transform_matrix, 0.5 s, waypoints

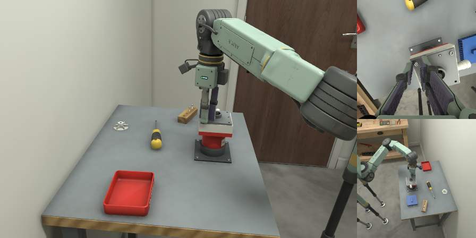R 646 -106 140, 0 0 -100, -48 -88 0, 15. Base. Camera 804 616 473, -10 -90 -43, -99 9 4
matrix: 0.878 -0.479 -0.002 0.646 -0.479 -0.878 0.003 -0.106 -0.004 -0.002 -1.000 0.140; gripper: 0.015
base: 0.000 0.000 0.000

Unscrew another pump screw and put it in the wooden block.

matrix: -0.120 -0.993 0.004 0.652 -0.993 0.120 0.005 -0.103 -0.005 -0.003 -1.000 0.139
